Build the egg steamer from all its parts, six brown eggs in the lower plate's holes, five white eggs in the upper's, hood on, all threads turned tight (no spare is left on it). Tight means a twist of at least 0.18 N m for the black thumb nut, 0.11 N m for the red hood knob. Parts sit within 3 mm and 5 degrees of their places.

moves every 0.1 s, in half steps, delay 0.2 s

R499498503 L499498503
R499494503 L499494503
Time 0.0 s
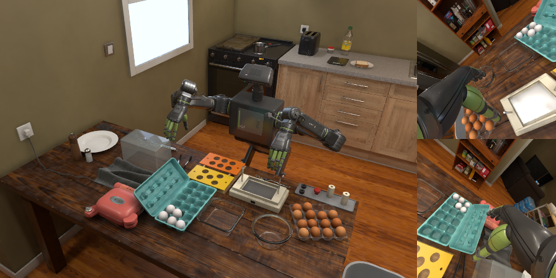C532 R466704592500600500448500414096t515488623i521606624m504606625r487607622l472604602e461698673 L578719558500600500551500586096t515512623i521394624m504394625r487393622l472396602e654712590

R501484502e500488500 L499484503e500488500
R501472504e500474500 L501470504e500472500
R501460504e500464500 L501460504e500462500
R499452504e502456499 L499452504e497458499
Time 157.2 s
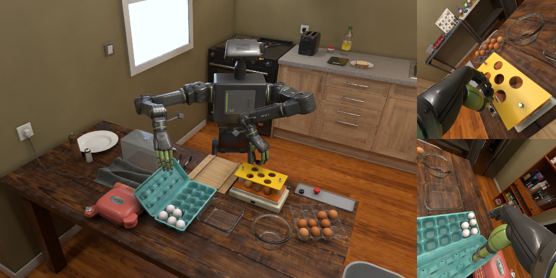C532 R456717553500600500529500404096t515488623i521606624m504606625r487607622l472604602e417690642 L559742588501600500422501563020t514471624i524436625m506436625r490457556l478458551e605665597

L465514502
L490516501
hold
hold
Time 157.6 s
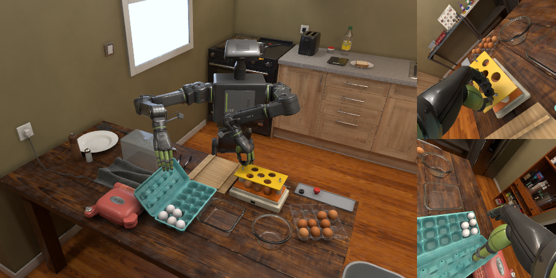C532 R455717553500600500529500404096t515488623i521606624m504606625r487607622l472604602e417690641 L546744588501600500420500560020t514471624i524436625m506436625r490457556l478458551e595668596

L503498501
hold
hold
hold
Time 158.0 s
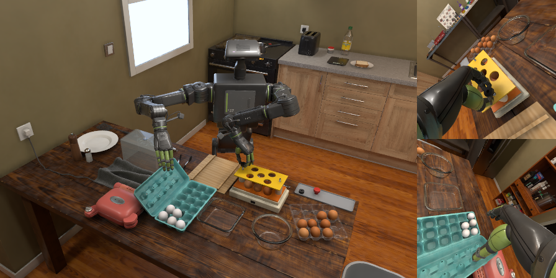C532 R456717553500600500529500404096t515488623i521606624m504606625r487607622l472604602e417690642 L546745588500600500420500560020t514471624i524436625m506436625r490457556l478458551e595668596

Lt502485496i499509497
hold
hold
hold
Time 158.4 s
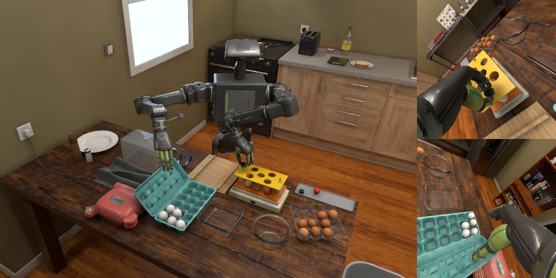C532 R456717553500600500529500404096t515488623i521606624m504606625r487607622l472604602e417690642 L546745588500600500420500560020t514471624i524436625m506436625r490457556l478458551e595668596

hold
L503498503
hold
hold
L503498501
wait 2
L503500501499500503500
L501502504497500503500
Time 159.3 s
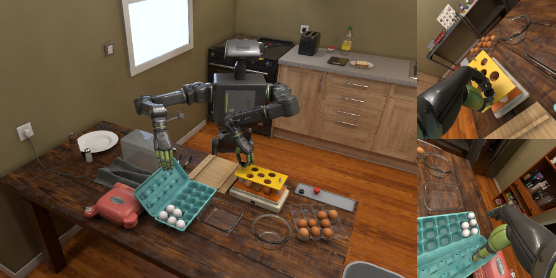C532 R456717553500600500529500404096t515488623i521606624m504606625r487607622l472604602e417690642 L546745588500600500420500560020t514471624i524436625m506437625r490457556l478458551e595668596

L501502504
L501502504
L503502501
L503502501
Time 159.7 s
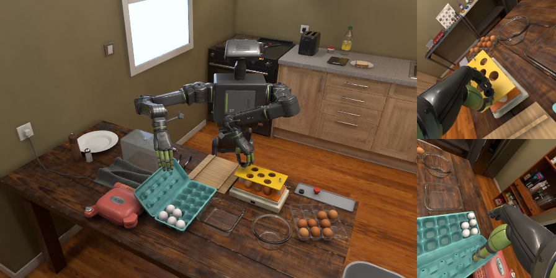C532 R456717553500600500529500404096t515488623i521606624m504606625r487607622l472604602e417690642 L546745588499600499420500560020t514471624i524436625m506437625r490457556l478458551e595669596

L503502501
L503502501
hold
L501500504
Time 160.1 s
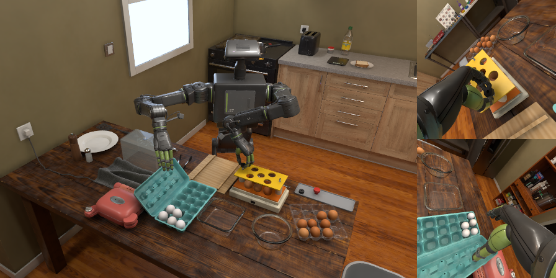C532 R456717553500600500529500404096t515488623i521606624m504606625r487607622l472604602e417690642 L546746587499600499420500560020t514471624i524436625m506437625r490457556l478458551e595669596

hold
hold
L503502501
L503508501
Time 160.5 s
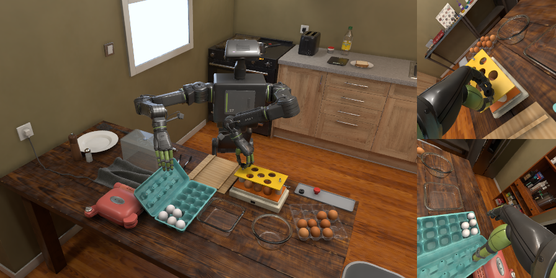C532 R456717553500600500529500404096t515488623i521606624m504606625r487607622l472604602e417690642 L546747588499600499420500560020t514471624i524437625m506437625r490457556l478458551e595669596

L501510502
L501508502
L503506501
L503504501500504500500
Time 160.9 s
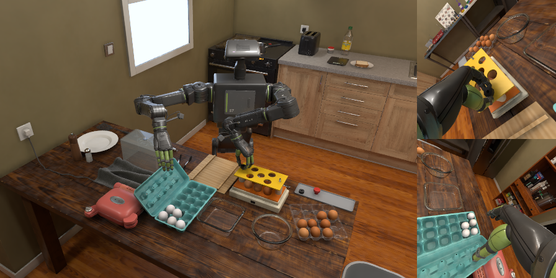C532 R456717553500600500529500404096t515488623i521606624m504606625r487607622l472604602e417690642 L546749588499600499420500560020t514471624i524437625m506437625r490457556l478458551e595671596

L503500503500522500500t503484495i498509497
L503498503500544500500
L503500501500570500500e537474504
L503498501501588502500
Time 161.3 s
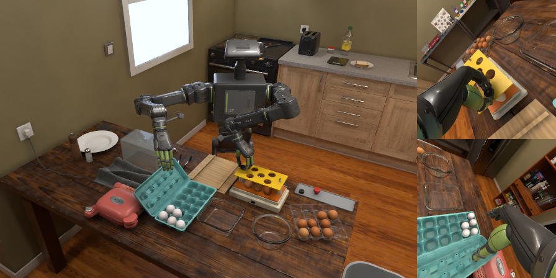C532 R456717553500600500529500404096t515488623i521606624m504606625r487607622l472604602e417690642 L546749588499600499431500572020t516471624i524436625m506437625r490457556l478458551e597670596

L503498501501596502500
L501498502500596500500e587504508
L501498502498596501500
L501498502499596503500e586494523
